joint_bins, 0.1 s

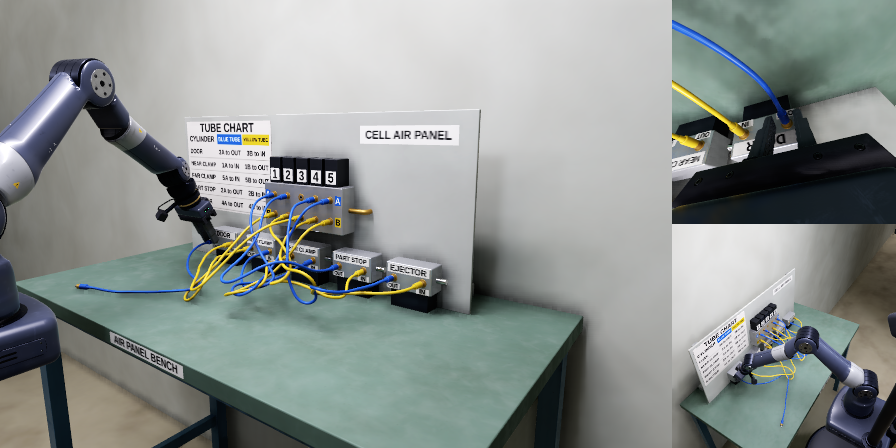R joints -20 57 65 -16 33 30, 692 192 77, 47 1 -88, -2 100 0, 28. Torso joints 548. Base. Camera -160 -943 390, 77 61 -20, 62 -79 -1

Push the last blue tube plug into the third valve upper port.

127 123 132 128 130 128 64 128 128 128 128
